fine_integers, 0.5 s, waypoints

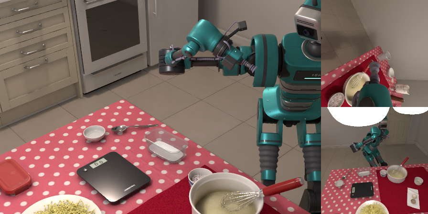R 346 -240 413, 37 81 -45, 54 21 82, 40. Camera 1549 -419 1045, -84 -7 -53, -6 100 -3
34572,-23975,41337,10887,24337,16475,4000

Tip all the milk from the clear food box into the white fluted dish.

35661,-27026,41812,16844,17611,22906,4000
